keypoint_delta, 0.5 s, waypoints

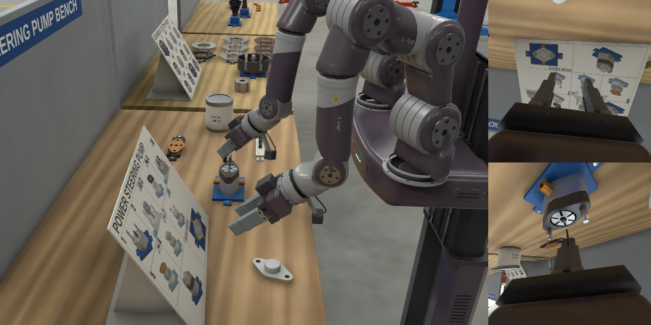R -40 610 1228, -57 74 35, -52 0 -85, 1. L 6 580 858, -74 65 15, -20 0 -98, 52. Base. Camera 729, 1 46 89, 100 -2 0

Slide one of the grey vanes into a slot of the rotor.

R500510502498500496502500504 L501499501500501500500501500 B500500500
